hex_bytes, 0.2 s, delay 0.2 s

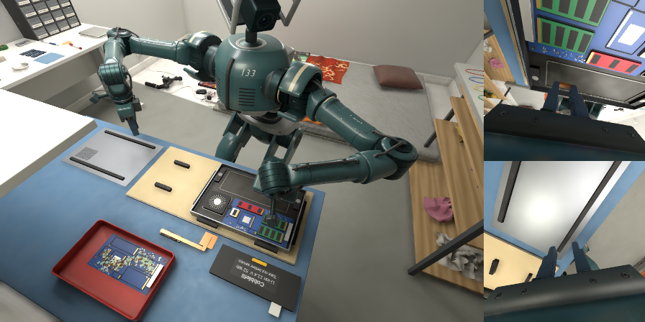R -385 545 671, 0 100 -1, -36 1 93, 30. L 107 577 406, 18 89 43, -92 0 39, 21. Base. Camera 637, 0 73 69, 100 0 0

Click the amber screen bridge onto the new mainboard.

800800800800800800BA29DD87E72281A7FB80FFFF800800800
